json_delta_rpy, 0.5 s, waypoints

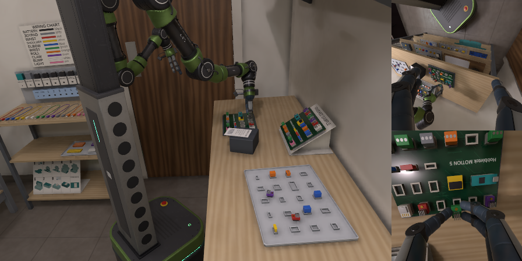R 574 -249 64, 6 4 -100, 70 71 7, 13, tips 0 -16 145, 12 14 146, -12 14 146. L 441 191 270, 0 -48 -88, 68 64 -36, 126, tips 0 75 145, 12 -74 147, -12 -74 147. Base. Camera -517 -1174 679, 54 71 -44, 76 -64 -10

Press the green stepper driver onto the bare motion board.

{"right": {"position": {"x": 1.7, "y": 1.6, "z": -12.2}, "rotation": {"roll": 0.2, "pitch": 0.1, "yaw": -0.2}, "grip": 0.00, "thumb": {"thumb_x": 0.0, "thumb_y": 11.9, "thumb_z": -4.7}, "index": {"index_x": 0.0, "index_y": -9.4, "index_z": -3.8}, "middle": {"middle_x": 0.0, "middle_y": -9.3, "middle_z": -3.7}}, "left": {"position": {"x": 0.1, "y": -0.2, "z": 0.0}, "rotation": {"roll": 0.1, "pitch": 0.0, "yaw": 0.0}}, "base": {"forward": -0.1, "left": -0.1, "turn_left": 0.0}}
